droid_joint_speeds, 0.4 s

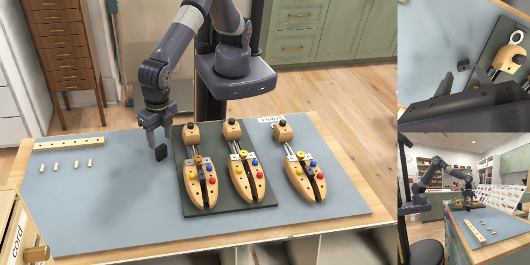R joints 46 51 62 0 67 106, 453 -405 89, 0 0 -100, -47 88 0, 54. Torso joints 541. Base. Camera 1218 -551 766, -72 25 -64, 32 95 1

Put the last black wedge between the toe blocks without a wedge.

[0.00, 0.11, 0.05, 0.00, -0.16, 0.00, 0.51, 0.000, 0.000, 0.000, 0.000]
